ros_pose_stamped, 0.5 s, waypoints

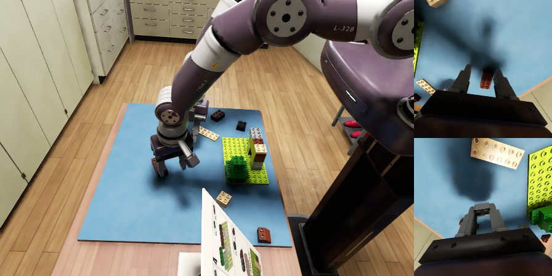R 514 -36 953, 5 17 -98, -99 16 -3, 31. L 553 91 953, 4 -9 -100, 91 42 0, 52. Base. Camera 495 540 1495, -5 -72 -69, -100 0 7
right_pose: {position: {x: 0.5139, y: -0.0359, z: 0.9526}, orientation: {x: -0.648, y: 0.756, z: 0.046, w: 0.076}}
right_gripper: {position: 0.0306}
left_pose: {position: {x: 0.5532, y: 0.0915, z: 0.9529}, orientation: {x: 0.540, y: 0.840, z: -0.026, w: 0.040}}
left_gripper: {position: 0.0517}
base: {forward: 0.0000, left: 0.0000, turn_left: 0.000}

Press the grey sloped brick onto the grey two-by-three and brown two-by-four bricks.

right_pose: {position: {x: 0.3559, y: -0.0266, z: 1.0017}, orientation: {x: -0.697, y: 0.712, z: 0.058, w: 0.069}}
right_gripper: {position: 0.0000}
left_pose: {position: {x: 0.5941, y: 0.0510, z: 0.9483}, orientation: {x: 0.540, y: 0.838, z: -0.047, w: 0.068}}
base: {forward: -0.0002, left: -0.0001, turn_left: 0.000}
